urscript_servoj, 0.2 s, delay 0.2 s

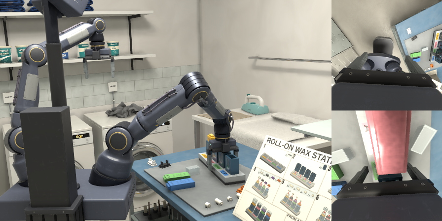R joints -84 -36 -125 92 -51 58 -44, 276 -601 45, 0 0 -100, 30 -95 0, 110. L joints -50 34 2 49 -14 113 48, 374 -56 457, 0 0 -100, 0 -100 0, 110. Torso joints 576. Base. Camera -1294 -471 622, 98 7 -20, 6 -100 -4
servoj([-1.4598, -0.6353, -2.1870, 1.6005, -0.8860, 1.0148, -0.7599]) # right
rq_move(1) # right
servoj([-0.8798, 0.5925, 0.0290, 0.8516, -0.2485, 1.9674, 0.8411]) # left
rq_move(0) # left
set_torso([0.576])
set_base([0.000, 0.000, 0.0000])

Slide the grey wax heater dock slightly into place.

servoj([-1.4606, -0.6357, -2.1873, 1.5993, -0.8856, 1.0164, -0.7604]) # right
rq_move(40) # right
set_base([0.000, 0.000, 0.0001])
